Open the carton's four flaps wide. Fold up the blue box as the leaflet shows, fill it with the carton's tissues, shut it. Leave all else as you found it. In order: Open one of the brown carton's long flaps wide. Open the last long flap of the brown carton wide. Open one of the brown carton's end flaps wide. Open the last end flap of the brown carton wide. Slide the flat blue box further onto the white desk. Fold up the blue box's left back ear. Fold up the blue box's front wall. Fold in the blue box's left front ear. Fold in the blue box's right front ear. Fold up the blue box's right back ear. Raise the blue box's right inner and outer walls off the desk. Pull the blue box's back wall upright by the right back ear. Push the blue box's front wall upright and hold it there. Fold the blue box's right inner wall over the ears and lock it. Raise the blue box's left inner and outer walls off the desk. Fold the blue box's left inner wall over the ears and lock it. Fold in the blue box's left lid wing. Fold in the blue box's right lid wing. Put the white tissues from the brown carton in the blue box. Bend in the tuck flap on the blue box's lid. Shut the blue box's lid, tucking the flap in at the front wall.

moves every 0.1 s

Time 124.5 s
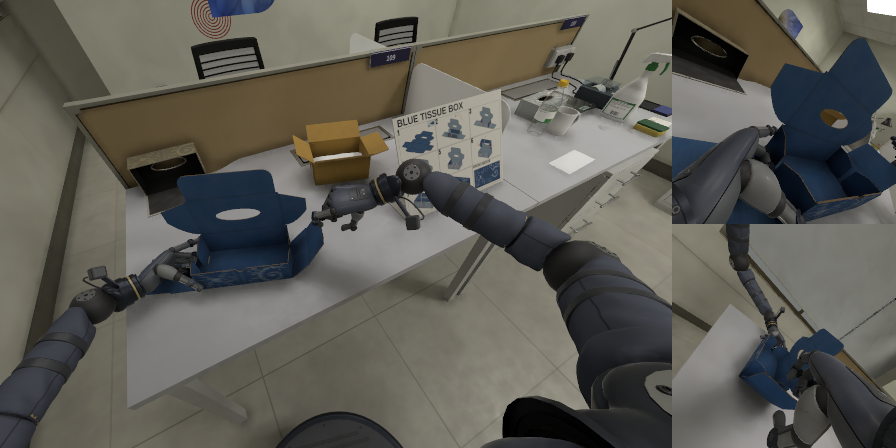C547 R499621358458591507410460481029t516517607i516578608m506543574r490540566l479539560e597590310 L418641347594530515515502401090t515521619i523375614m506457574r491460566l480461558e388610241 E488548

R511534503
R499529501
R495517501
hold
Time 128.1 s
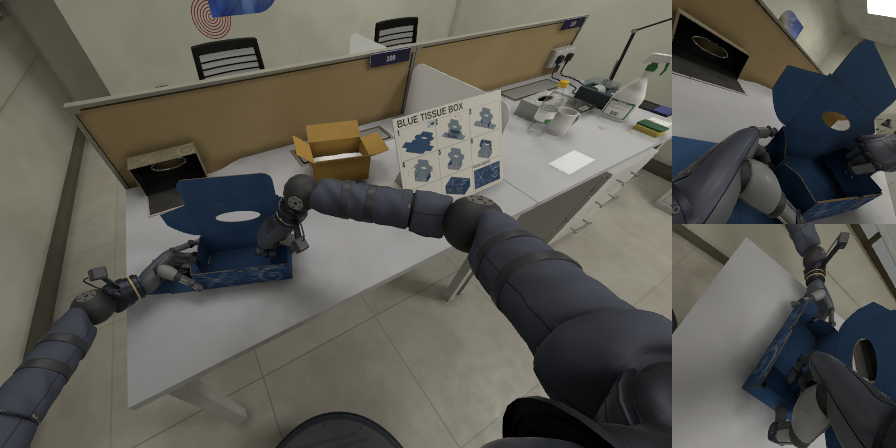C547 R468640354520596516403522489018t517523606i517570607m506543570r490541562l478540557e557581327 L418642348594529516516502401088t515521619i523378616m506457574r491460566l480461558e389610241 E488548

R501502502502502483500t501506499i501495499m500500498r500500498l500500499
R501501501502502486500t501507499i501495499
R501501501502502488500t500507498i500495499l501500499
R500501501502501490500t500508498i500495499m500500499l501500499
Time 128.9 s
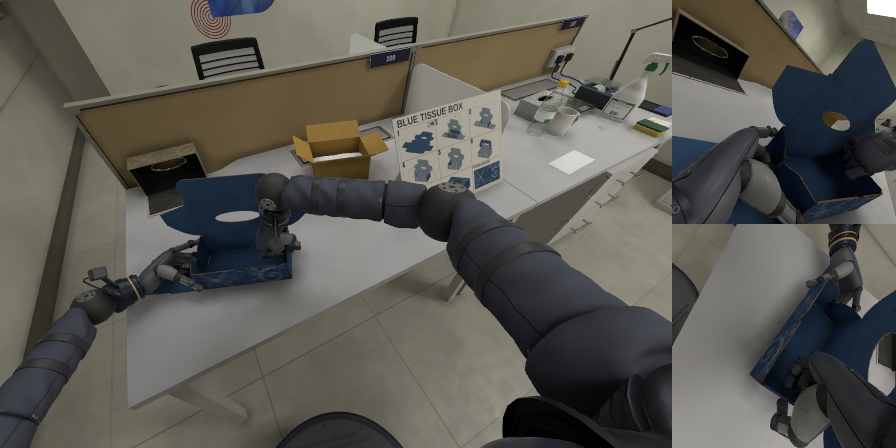C547 R471639354545587519412546494005t518532605i519560605m506544567r490542560l479541554e545576328 L418642347594529516516502401088t515521619i523378616m506457574r491460566l480461558e389610241 E488548

R497499500t501511496i501494499m500500499r500500499l500500499 L501508499
R497499500t501511495i501493498m500500499r500500499
R498500500t501513494i501492498m500500499l500500499
R499500500t501514493i501491497m500500499r500501499
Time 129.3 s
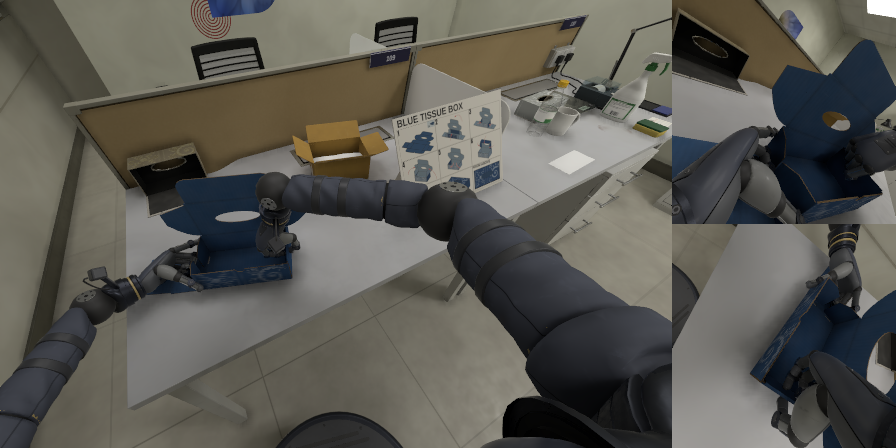C547 R471639354545587519412546494002t518534606i519559606m506544566r490542559l478541553e546575328 L418642347594529516516502401088t515521619i523378616m506457574r491460566l480461558e389610241 E488548

R499500500t501514492i501490496m500500499r500501499l500500499
Rt502515492i502489495m500500499
Rm500501499r500500499
Rt502516491i502488494m500501499r500500499l501501499
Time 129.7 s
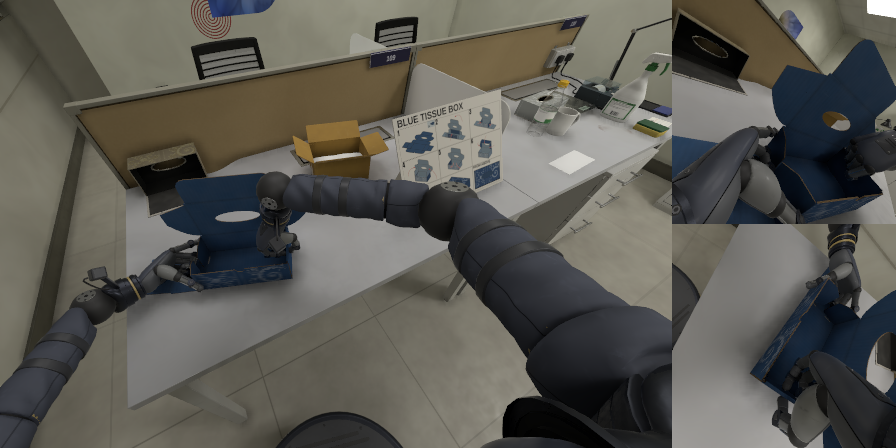C547 R471639354544588519411546494001t518535606i519558607m506545565r490542558l478541553e546575328 L418642347594529515516502401088t515521619i523378616m506457574r491460566l480461558e389610241 E488548

Rm500500499
Rt502517490i503488494m500500499r500501499l500501499
hold
hold
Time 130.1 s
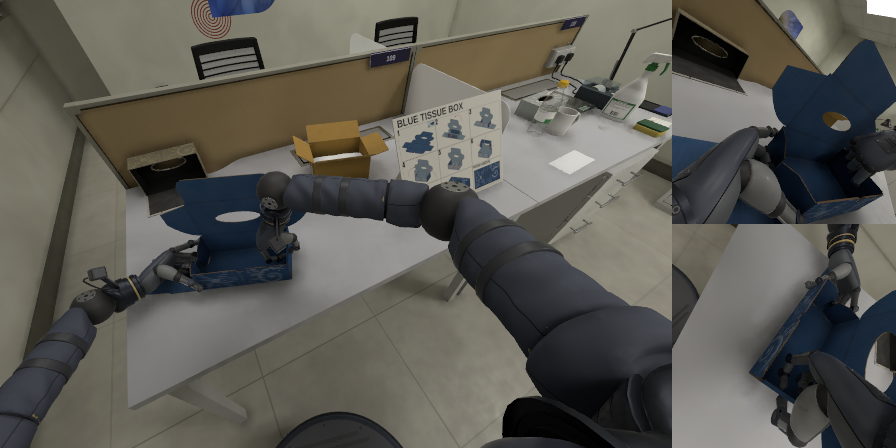C547 R471639354544588519411546494001t520535607i527556607m506545564r490543557l478542551e546575328 L418642347594529515516502401088t515521619i523379617m506457574r491460566l480461558e389610241 E488548

Rt500517489i495489493m500500499r500500499
R499501500499499500500t500516490i494491494
R500501500498498506500t500513492i493493496
R499501500498497514500t501510493i494495498
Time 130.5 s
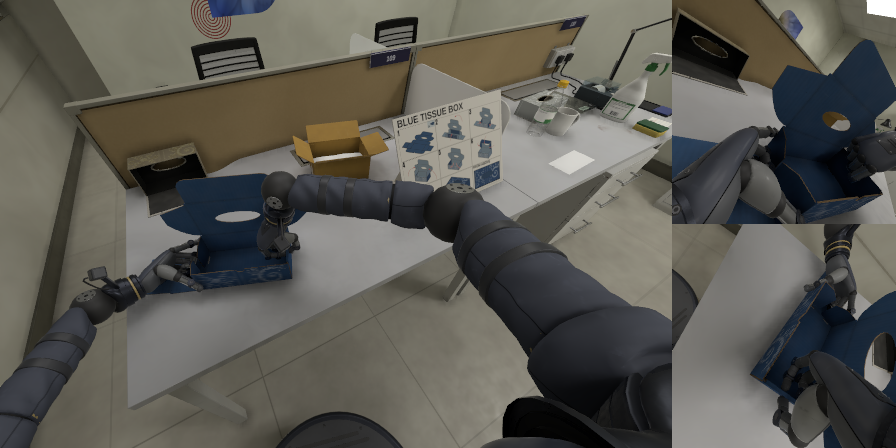C547 R471639354538591518408540492000t518536606i520555605m506545563r490543556l478542551e549576328 L418642348594529515516502401088t515521619i523379617m506457574r491460566l480461558e389610241 E488548

R499500501497497518500t503508495i498499501e530510498 L502508499
R499500501497497518500t502507496i499501502
R499500501497497518500t502506496
R499500500497498518500t501505497i500501500
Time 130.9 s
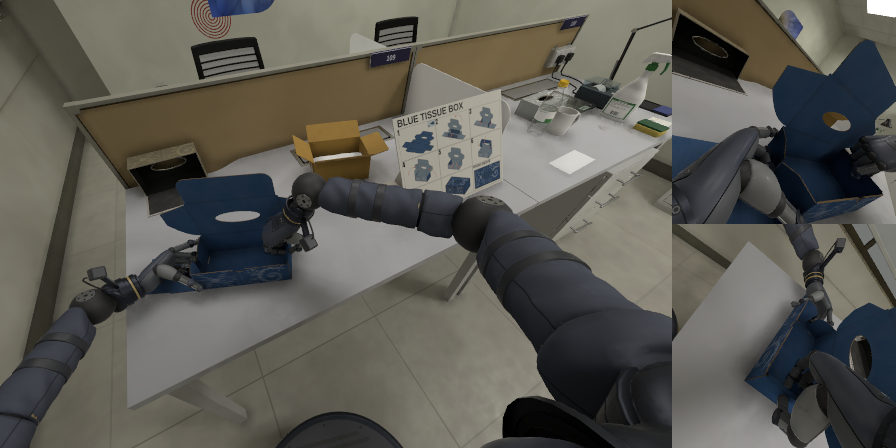C547 R470638354511598516402513487000t519536605i519556607m506545563r490543556l478542551e561581327 L418641347594529515516502401088t514521619i523379617m506457574r491460566l480461558e388610241 E488548

R499501500497498518500t500504498
R499503501497497518500
R499505501498498515500t500503499
R498507501498499511500
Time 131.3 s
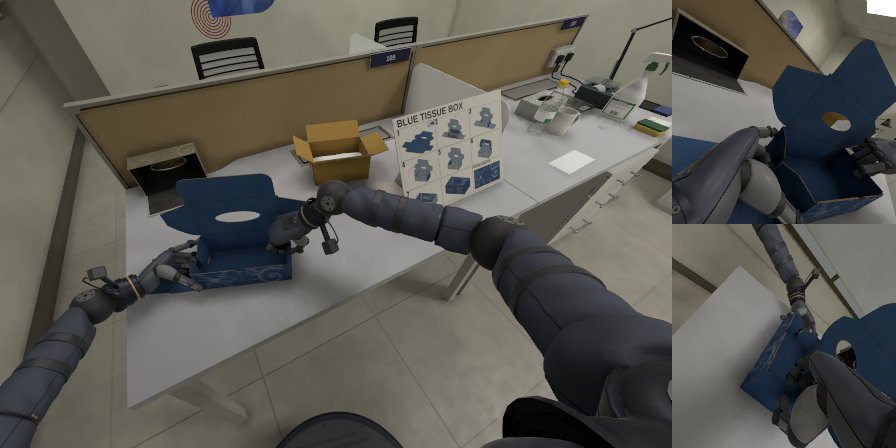C547 R470639354487598513402489484000t519536605i519557607m506545562r490543556l478542551e570588322 L418642348594530515516502401088t514521619i523379617m506457574r491460566l480461558e388610241 E488548

R498511501t500503499
R499514501i500500501m500500501
R499516501
R499519501t499503499i500499499r500500501
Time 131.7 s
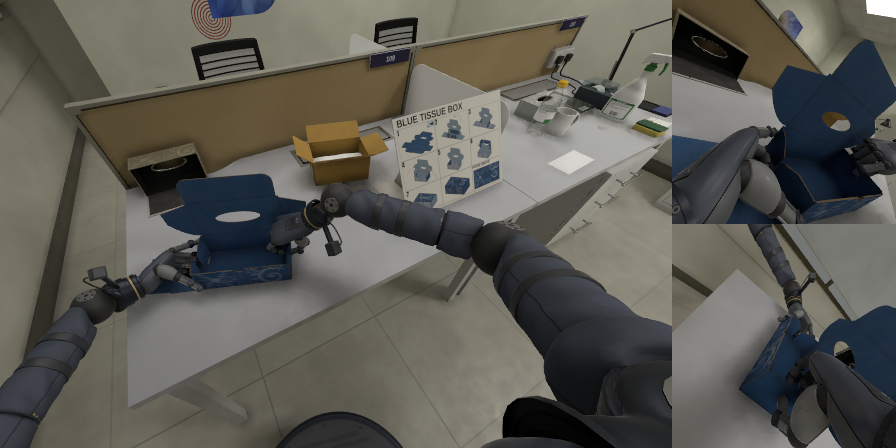C547 R469639355484598513402486484003t519534606i519558608m506546561r490543556l478542551e571590322 L417642348594529515516502401088t514521619i523378616m506457574r491460566l480461559e388610242 E488548

R499520501
R499521501m500499503
Rl501499501 L501508500
R500521501m500499504
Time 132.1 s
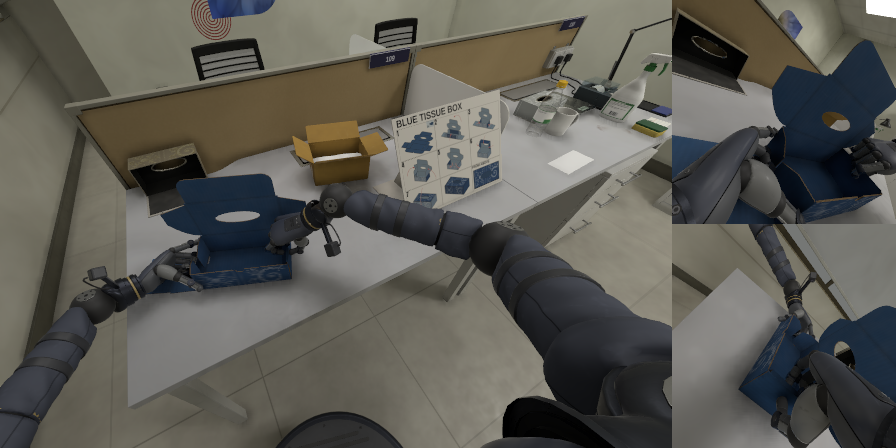C547 R469639355484598513402486484003t519533606i519557606m506546560r490543557l478541552e570591322 L417642348594529515515502401088t514521619i522378616m506457574r491460566l480461559e388610242 E488548

hold
hold
hold
R500523501
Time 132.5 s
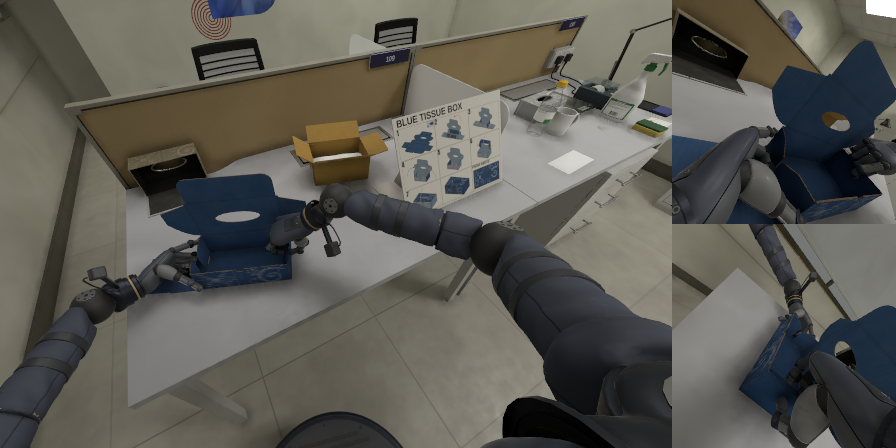C547 R469640355484598513402486484004t519533606i519557606m506546561r490543557l479541552e570591322 L417641348594529515515502401088t514521619i522378616m506457574r491460566l480461559e388610242 E488548

R500525501
R500526501
R500528501 L501509500
hold
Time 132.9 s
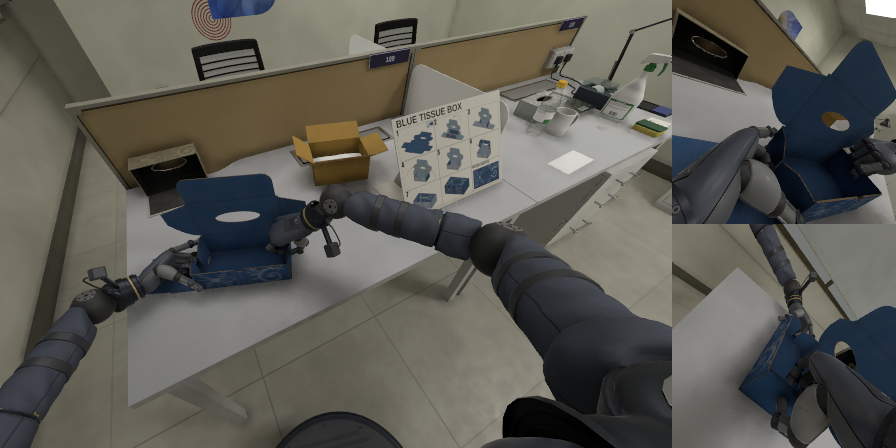C547 R468640355483598514402486484004t519532607i519557606m506546560r490543557l479541552e570591322 L417642348594529515515502401088t514521619i522378616m506457574r491460566l480461559e388610243 E488548

hold
Li502497498
Li503496497
Li504496497
R501527501 Li503499500
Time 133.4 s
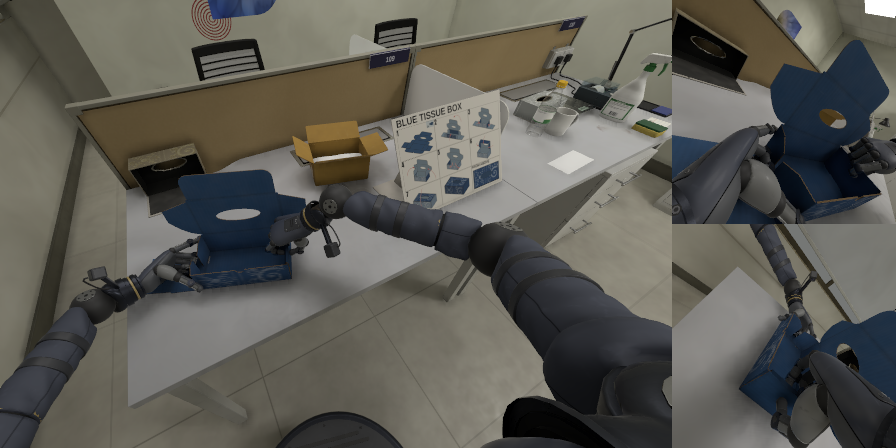C547 R468640355484598514402486484004t518532607i519557606m506546560r490543557l479541552e570591322 L417641348594530515515502401091t514520619i525373612m506457574r491460566l480461559e388610243 E488548

L501509502i501505504
Li499505503
hold
Li498504503
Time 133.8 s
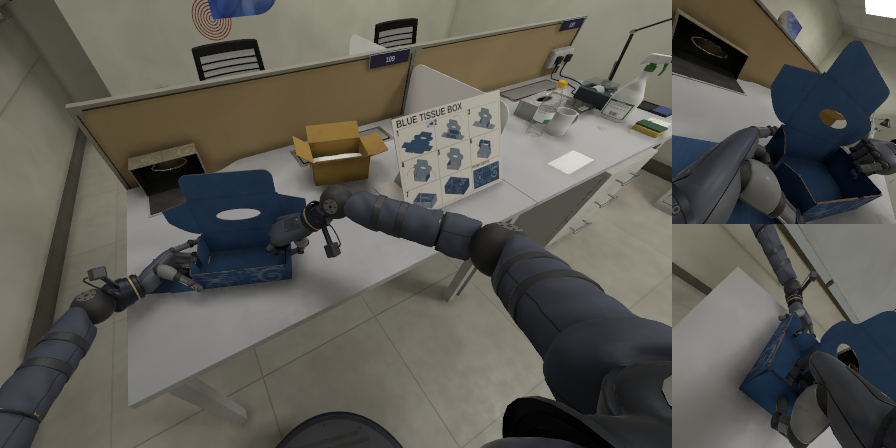C547 R469640355484598514402486484004t518532607i519557606m506546560r490543557l479541552e570591322 L417641348594529515515502401091t514521619i525374613m506457574r491460566l480461559e388610243 E488548

L502509501
hold
Li500502501
hold
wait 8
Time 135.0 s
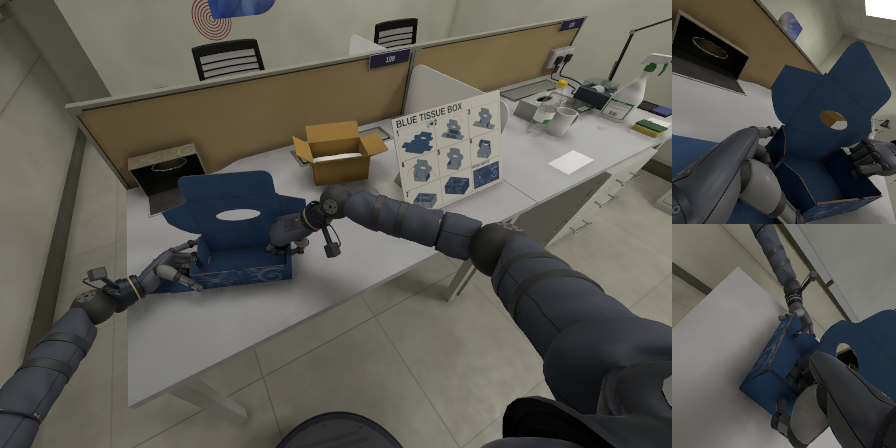C547 R469640355484598514402486484004t518532607i519557606m506546560r490543557l479541552e570591322 L417641348594529516516502401090t514521619i524374614m506457574r491460566l480461559e389610243 E488548

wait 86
R501527500
hold
hold
hold
hold
hold
hold
hold
R501521500m500498504
R501516500t500504498i500502500r500499501l500500501e500502499
R500511500498500498500t499500499i499505501m500499507r500498505l501499504
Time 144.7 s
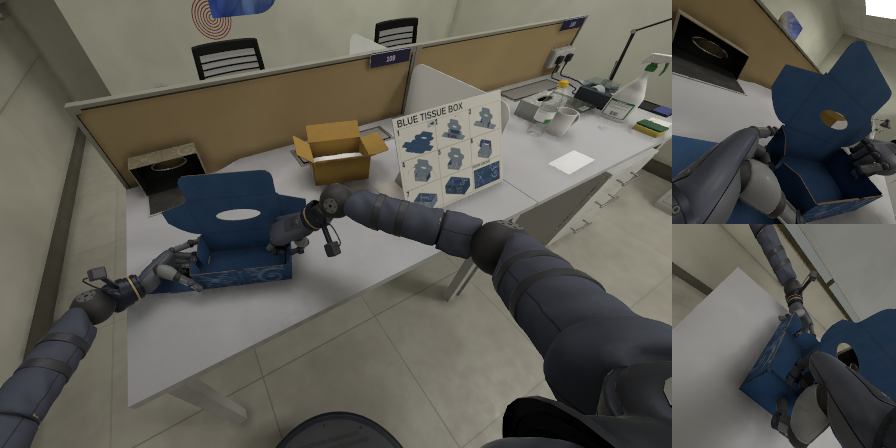C547 R469640355485598513402487484004t518532607i519558606m506546560r490542558l478541553e570590322 L418641348594529516516502401091t514521619i524374614m506457574r491460566l480461559e389610242 E488548

R499507500499501495500t499497500i499507502m500498510r500496506l501497504
R498503500500501490500r500499506l500499505
R498502500501502486500t500497500m500499510r500500504l500500504
R498503501501502483500i500501500m500500509r500500502
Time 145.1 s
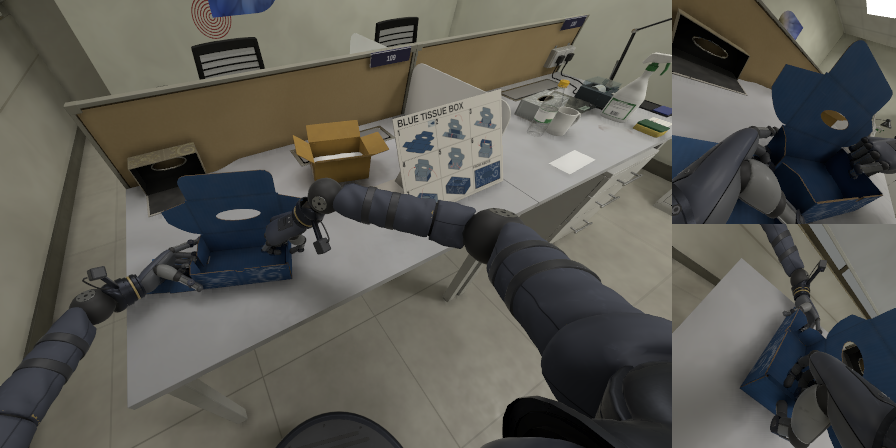C547 R469639354500599515401502486010t517529607i518564608m506543570r490540565l479539559e567586324 L418641348594529516516502401091t514521619i524375614m506457574r491460566l480461558e389610241 E488548

R499503501502503481500t500500499m500500507r500500501
R499500501502503481500m500501507 Li499502502
R499500501502503482500m500501504
R498501501503502482500t500501500m500501500 Li499503502
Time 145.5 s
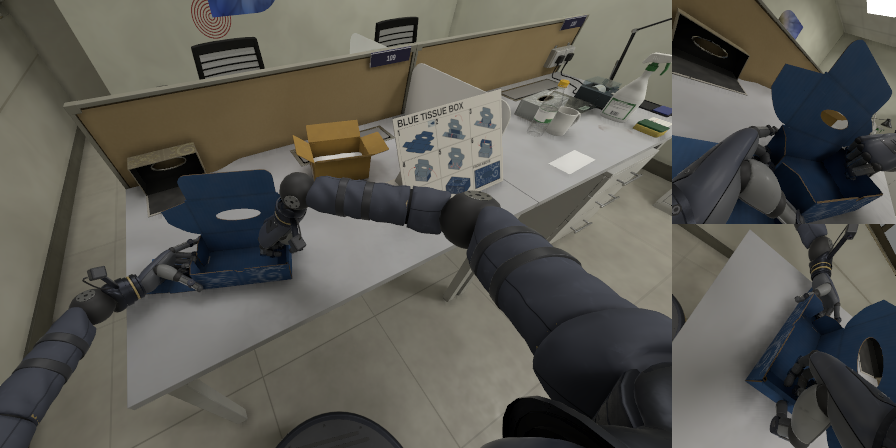C547 R470639354527595517405529490010t517529606i518565608m506544577r490540566l479539559e556579328 L418641347594530515516502401090t514521619i524375614m506457574r491460566l480461558e389610241 E488548

R498503501503502484500m500500498 Li499503502
R498505501502502488500m500500498
R498508501501501493500
R497510501500500498500m500500499
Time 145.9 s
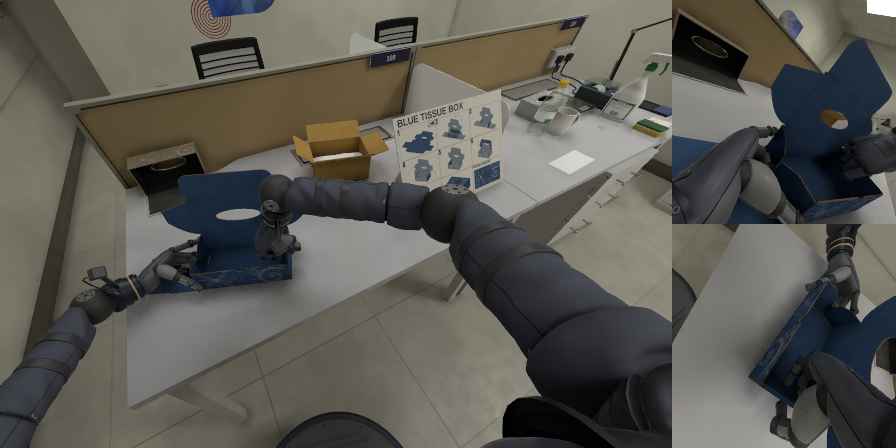C547 R470641354541589519410543493011t517528607i518564608m506544575r490540566l479539559e547577328 L418641347594530515516502401090t514521619i523375614m506457574r491460566l480461558e389610241 E488548

R497511501
R498510501500500501500t500502499i499500500
R498509500
Re500499500
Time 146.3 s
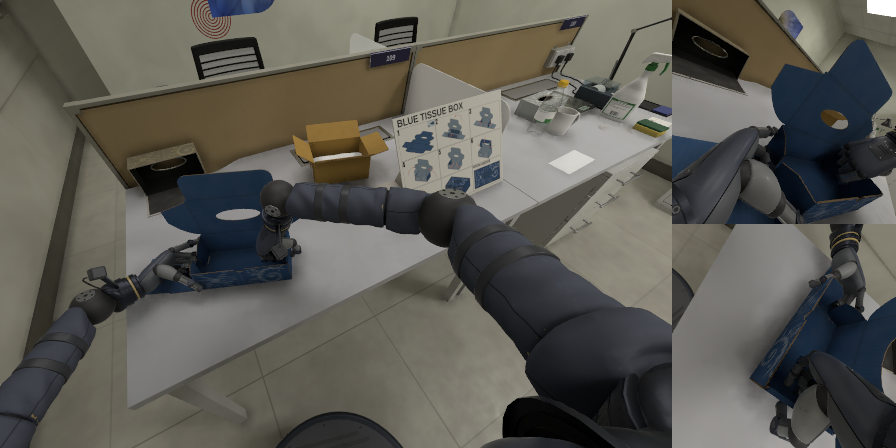C547 R470644354541589519410542493011t517528607i518564608m506544574r490540566l479539559e546578328 L418641347594530515516502401090t514521619i523375614m506457574r491460566l480461558e388610241 E488548

Rt500503499
hold
hold
Rt500501499i500495500
hold
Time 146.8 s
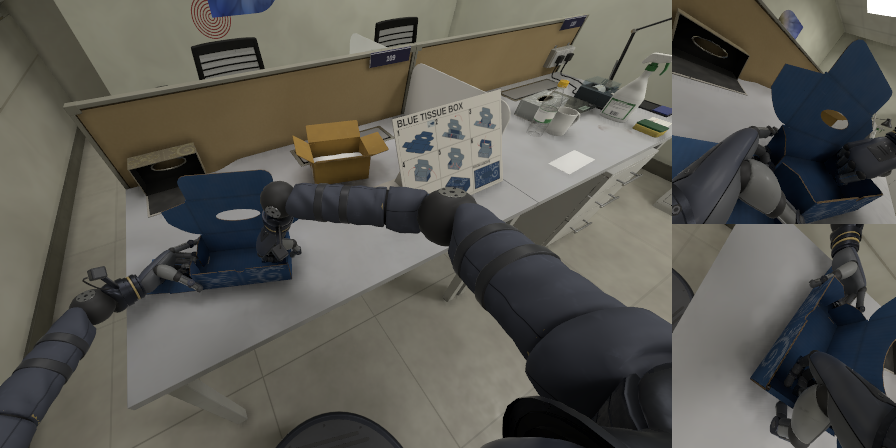C547 R470644354541589519410542493010t517528607i518564608m506544574r490540566l479539559e546578328 L418642347594530515516502401090t514521619i523375614m506457574r491460566l480461558e388610241 E488548

R499502501i500495500
Ri501495500
Rt501504498i501497498
Rt501511496i502492495m500500497r500500498l500500498
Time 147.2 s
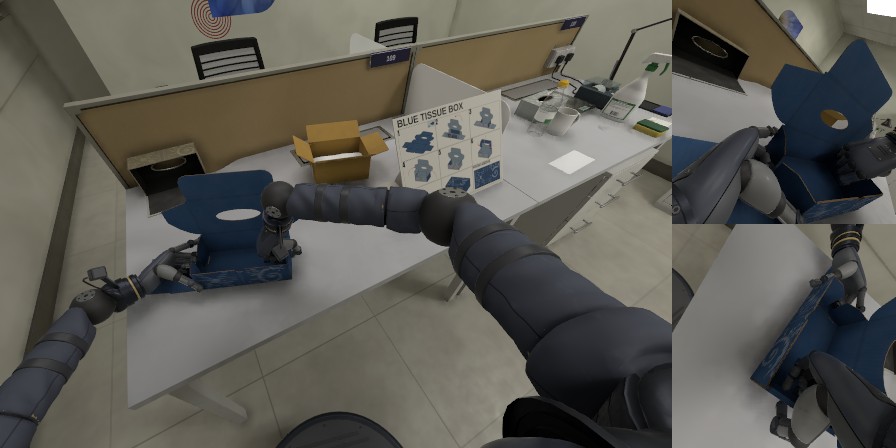C547 R470644354540589519410542493007t517529606i519558608m506544574r490540566l479539559e547578328 L418642347594530515516502401090t514521619i523375614m506457574r491460566l480461558e389610241 E488548

Rt501517492i502488492r500500497
R497501500t502517492m500500497l501500497
Rt502518491i501492497m500500497r500500497
R497501500t502518491m500500497r500500497l501500498
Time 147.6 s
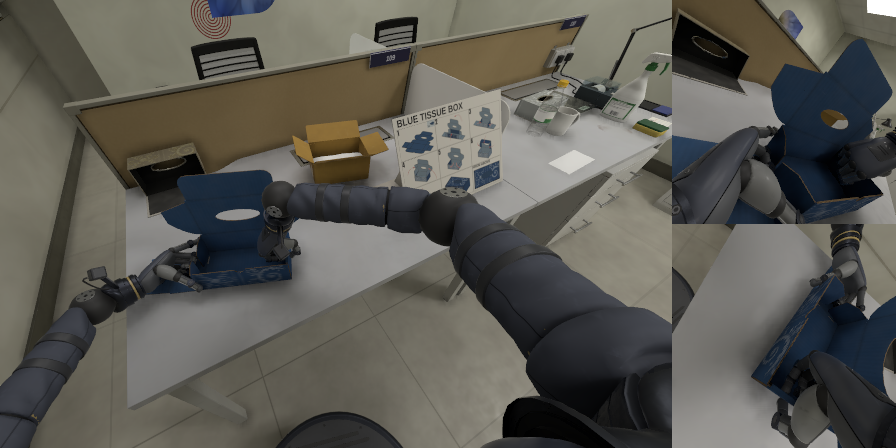C547 R470644354540589519410542493000t518533606i520552604m506544570r491540562l479539556e547578328 L418642347594530515516502401090t514521619i523375614m506457574r491460566l480461558e388610241 E488548

Rt502518490m500500497l500500498
R498503499499499500500i500490495m500500497r500500497l500500498 L501508499
R499503499m500500497l500500498
R500502500t501518488m500500497r499501497l500501498 L502508499
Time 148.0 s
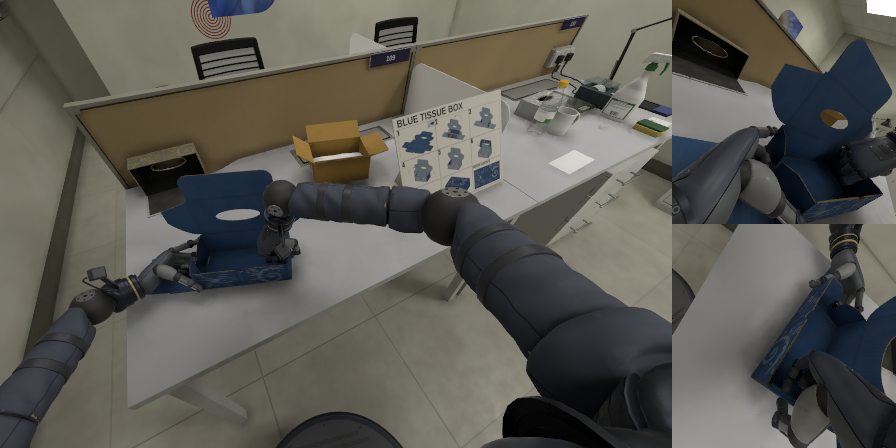C547 R470644354539590519409541493000t518533607i520553605m506544566r491540559l479540554e547578328 L418642347594530515516502401090t514521619i523375614m506457574r491460566l480461558e388610241 E488548

hold
R500501501i502491495m500501498l500501498
R501501501
Rt503517488r500501499l500501499
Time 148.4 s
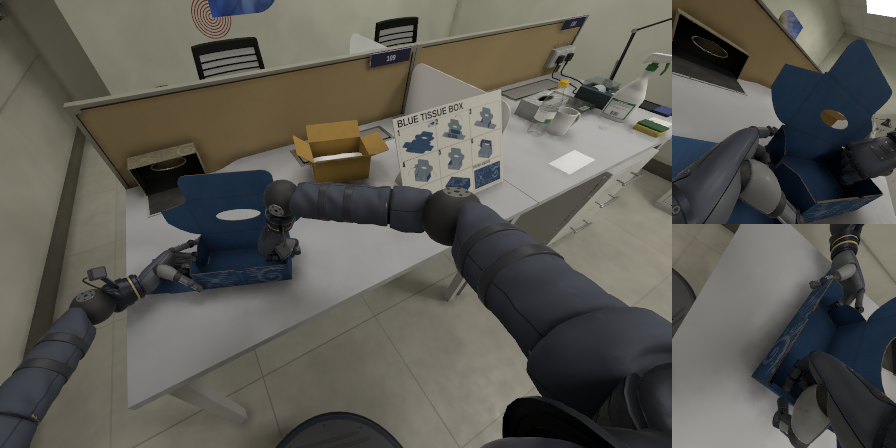C547 R471644354539590519409541492000t517534607i519554605m506545564r490541557l479541552e548578328 L418642347594530515515502401090t514521619i523375614m506457574r491460566l480461558e389610241 E488548

hold
L502508499
Ri502490496m500500499r500502499
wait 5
R501501501
hold
hold
R499502501t502513491i501492497
Rt501505497i501497499
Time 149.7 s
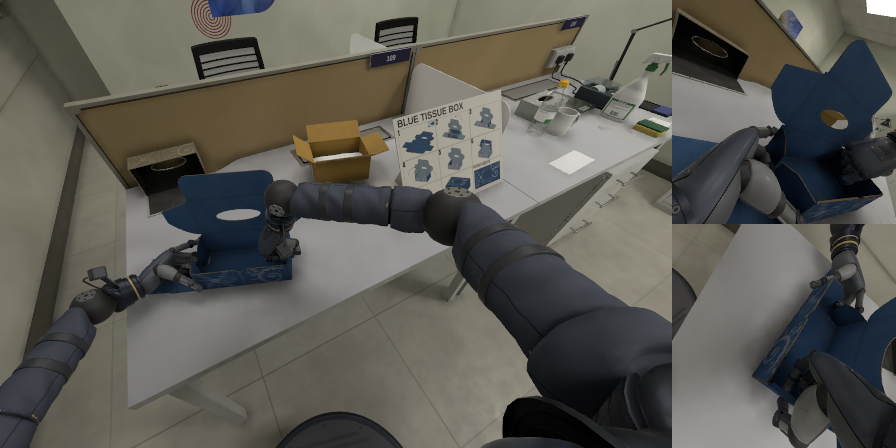C547 R471644354539590519409541492000t518534607i519554605m506545562r490543556l478542551e548578328 L418642347594530515515502401090t514521619i523375614m506457574r491460566l480461558e389610241 E488548

R498501501t500499500i500501500
R497501501t500498500i500502500
R496500501500500501500t500497500i499504501
R496497500500500504500t500496499i499505500
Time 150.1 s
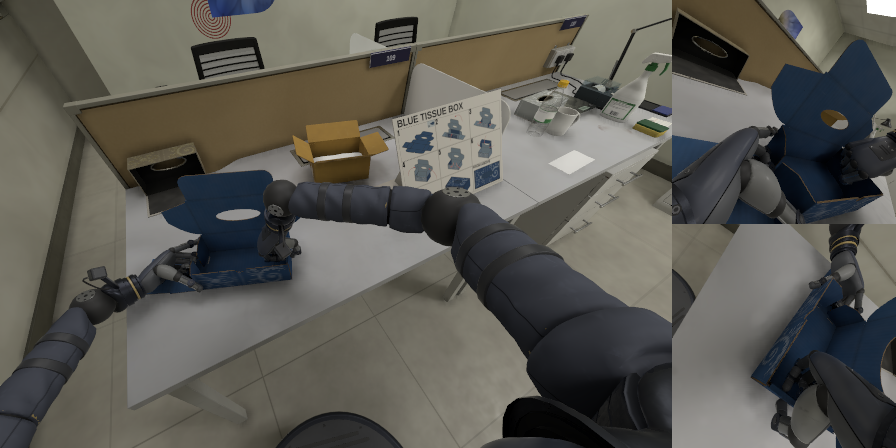C547 R470643354538590519409540492006t518530608i519557606m506545562r490543556l478542551e548578328 L418642347594530515515502401090t514521619i523375614m506457574r491460566l480461558e389610241 E488548

R497494500499499508500t500496500i499508501m500499505r500498504l501498502
R498492501498499511500t500497499i499508502m500499506r500499503l501497503
R500491501497498514500t500499499i499504502m500500507r500498506l500498505
R500492501497497516500t500500498m500500506r500500504
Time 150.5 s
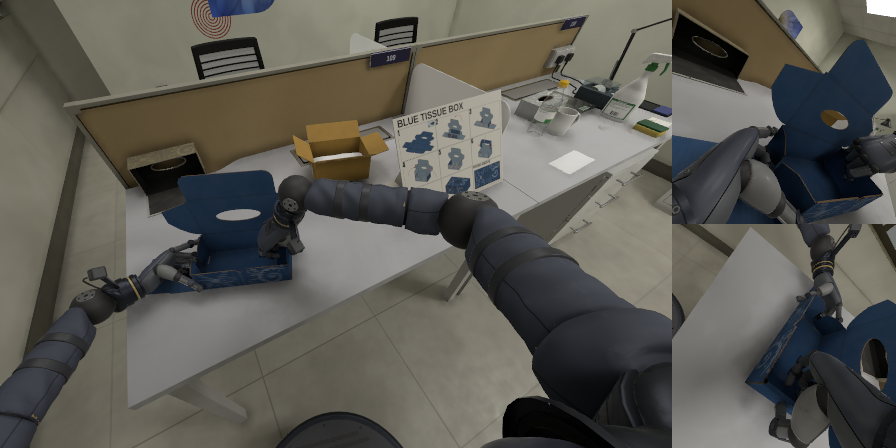C547 R469640353521596517403523489013t518527607i517565608m506544570r490541561l478539555e555580327 L418642347594530515515502401090t514521619i523375614m506457574r491460566l480461558e389610241 E488548

R500495501497497518500t500503498i500498499m500500505r500499506l500500505
R500498501497498517500t500506498i501496498m500500501r500500502l501500502
R501499502498499511500t500509497i501493497m500500497r500500498l501501498
hold
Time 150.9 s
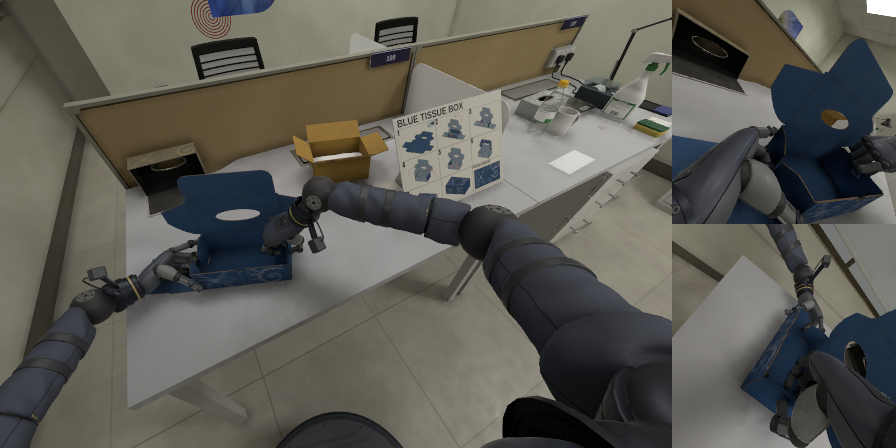C547 R469638353501599514401503486006t518531605i518560606m506544570r490541563l479539556e565585325 L418642347594530515515502401090t514521619i523375614m506457574r491460566l480461558e388610241 E488548

Rt500506498m500500497r500500497
Rt500504499i500500501m500500497r500500497l500501498
Rt500502500i500502502m500500497l500501498
Rt500501500m500500497r500501498l500501498
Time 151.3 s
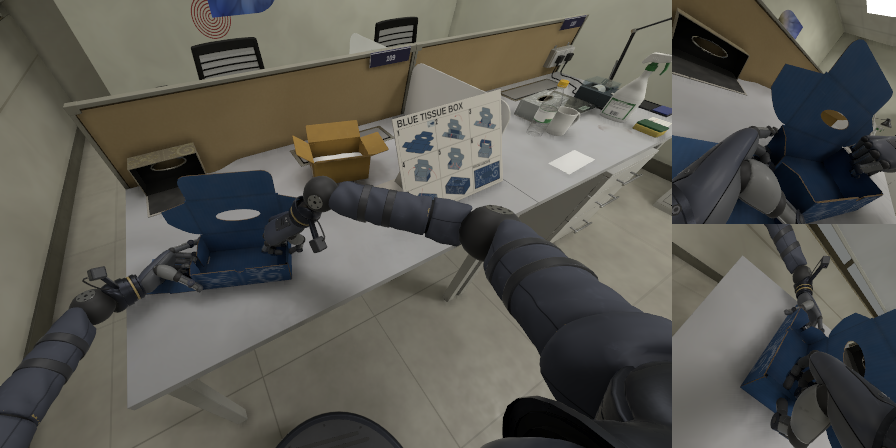C547 R469638354501599514401503486005t518532606i519560607m507544567r490541559l479541554e565585325 L418642347594530515516502401090t514521619i523375614m506457574r491460566l480461558e388610241 E488548

R498501500500500498500t500504498i500498499m500500499
R499500501501501495500t500510495i501492496
R500499501501501493500t501515492i502488493m500500499
R501499501501501493500i502491495m500501498r499501498l500500499
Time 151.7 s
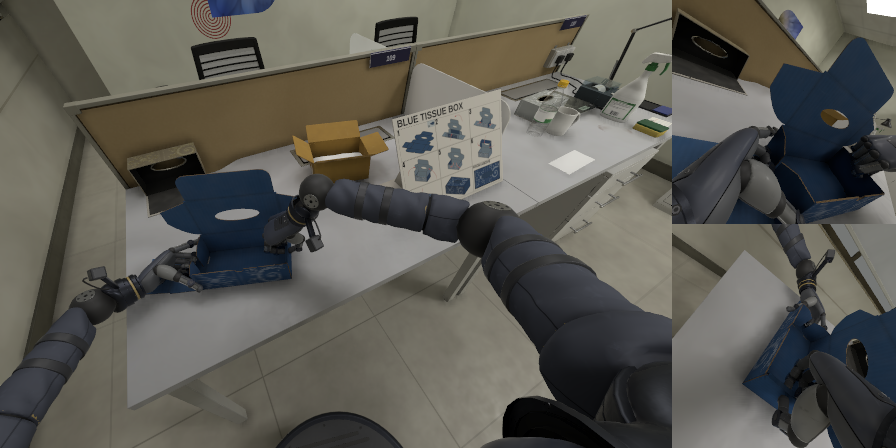C547 R470638354507599515401509487000t518536605i519554604m507544565r490542558l479541553e564583325 L418642347594530515516502401090t514521619i523375614m506457574r491460566l480461558e388610241 E488548

R501500501501501494500t501516492i501492497
R501501501500501495500m500501498l500501498
R501501501500500497500i502490496r500501499
R501501501500500498500t502516491i502489495
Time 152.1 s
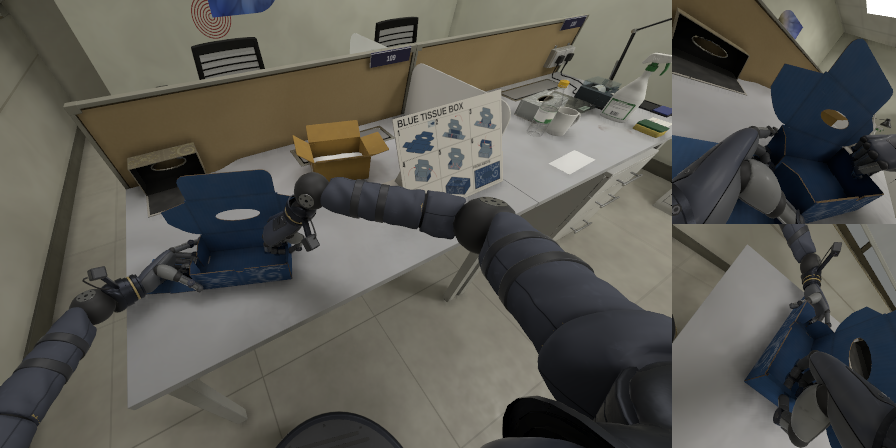C547 R471638354513598516402515488000t518537606i519555605m507545563r490543556l478542551e562582326 L418642347594529515515502401090t514521619i523375614m506457574r491460566l480461558e389610241 E488548

Ri502488494 Li499504503
hold
hold
R500501501
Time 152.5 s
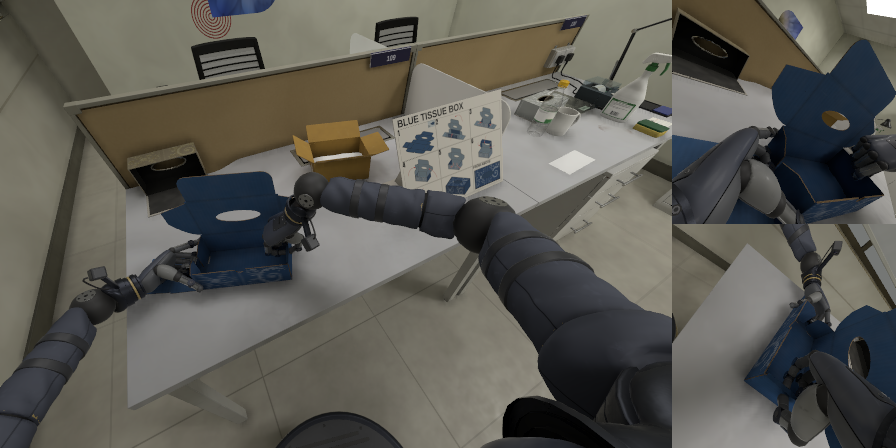C547 R471638354513598516402515488000t519538606i521556606m507545563r490543556l478542551e562581326 L418642347594529515516502401090t514521619i523376615m506457574r491460566l480461558e389610241 E488548

hold
hold
R500501501499499506500t501512492i500490496r500500499
R501502501498498513500t501510494i500492497e518509494
R501503501498497515500t501508495i500494498
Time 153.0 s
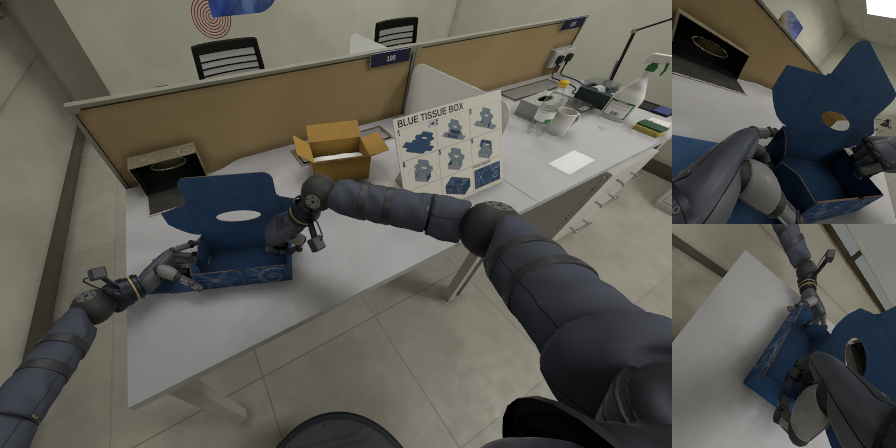C547 R471638354504599515401506487000t518538606i519555607m507545563r490543556l478542551e566584325 L418642347594529516516502401089t514521619i523377616m506457574r491460566l480461558e389610241 E488548

R500503502498497515500t501507495i501495498
R500506502498498512500t501506496i500496498
R500509502498499508500t501505497i500497499
R500512502499500504500
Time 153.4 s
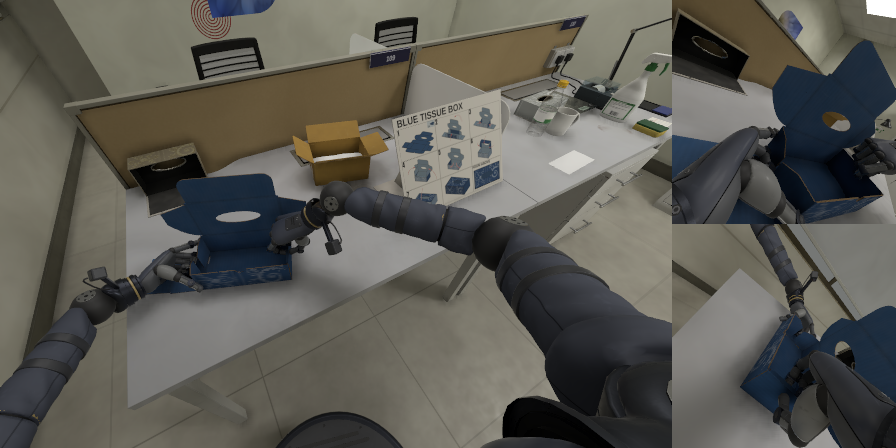C547 R470639354485598512402488484000t518538605i519556607m507545563r490543556l478542551e571589322 L418642348594529516516502401089t514521619i523377616m506457574r491460566l480461559e389610241 E488548

R500513501t500504499
R500514501 L501508499
R500515501i500498499
hold
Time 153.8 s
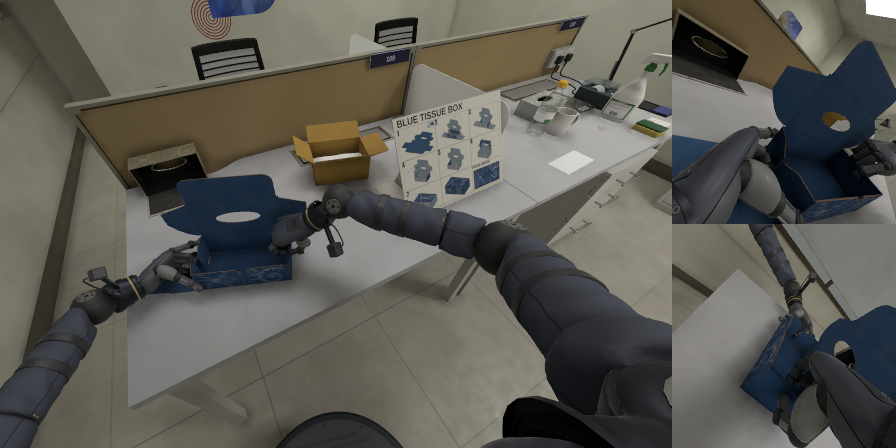C547 R470640354483598513402485484000t518536605i519555607m507547561r490543556l478542551e572590321 L418642348594529515515502401089t514521619i522377616m506457574r491460566l480461559e389610242 E488548

Rt500505499
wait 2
R499513501t500502499m500499501
R498512500t500500499i500500501m500500501 L502508500
R499509500t500499500i500502500
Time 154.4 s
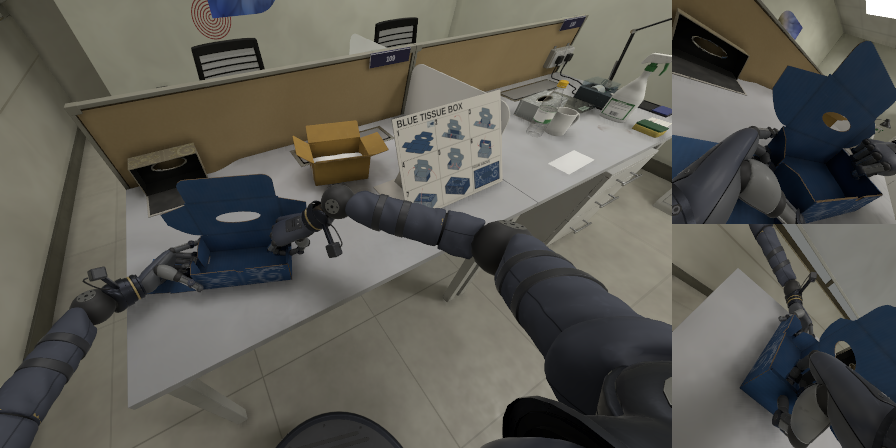C547 R469640354484598513402486484001t518535606i519555607m507546560r490543556l478542551e571590321 L418642348594529515516502401089t514521619i522377616m506457574r491460566l480461559e389610242 E488548

R499505500499500497500t500498501i499504500
R499502500499500496500t500496501i499505500
R500498501500501495500t500492500i499509500m500500503r500499502l500499501
R500493501500501494500t499486501i498516501m500498508r500496504l501497503 L502501500498501498500
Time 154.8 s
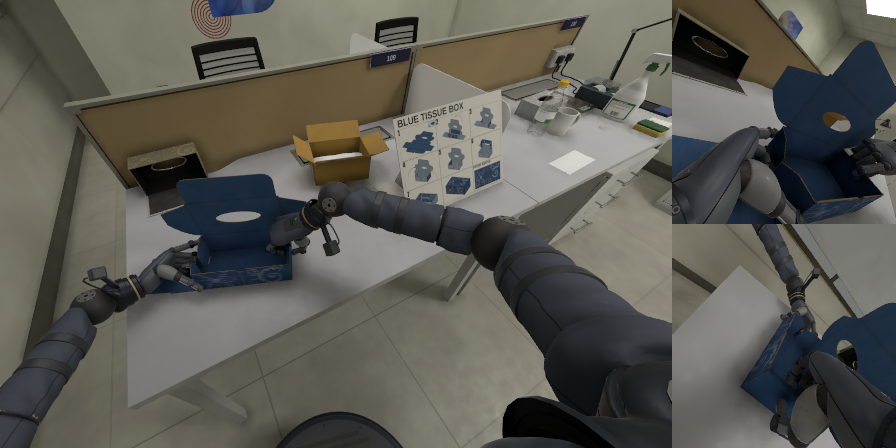C547 R470639354490599513401492485012t518528606i518564607m507546563r490542557l478541551e571588322 L418641347594529515516502401089t514521619i522377616m506457574r491460566l480461559e389610241 E488548

R499489501500501493500t497483507i497522509m500497509r500499505l500499504 L501495500498501499500
R499485501500500495500t497483514i497524518m500500506r500499503l500499503 L494491500498500503500
R500481500501500497500t499482516i499515515m500499505r500501504l501499505 L486489499498497509500
R497477499501502498500t501487510m500499504 L480490497497496514500e477476489
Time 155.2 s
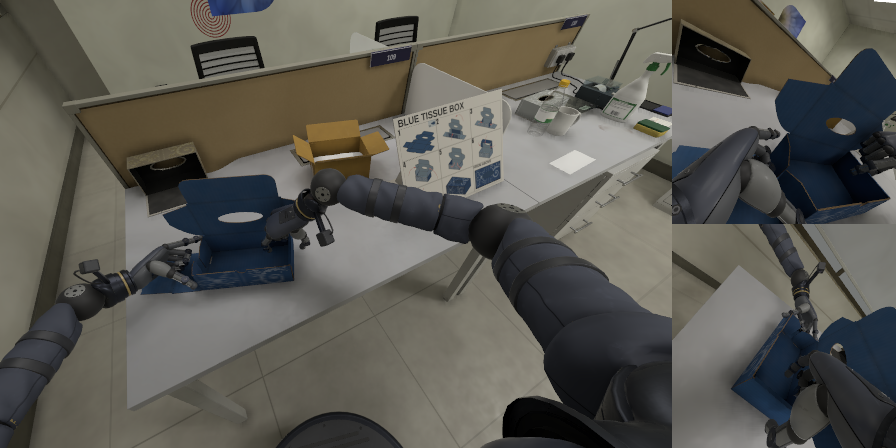C547 R470632353496599514401498486047t516505623i515590625m507544572r490541562l479539557e569584324 L415638347591538516518500402086t515520620i522381618m506457574r491460566l479461559e385606239 E488548

R491477499501504498500t501493503i501503501r500501503l501500504 L477492496497495516500
R485484499502504498500t500497500i500503500r500500502e488487507 L480495497498496514500
R490493500501502499500l500500501 L490499499
R497499500t499499500r500499501 L498500500
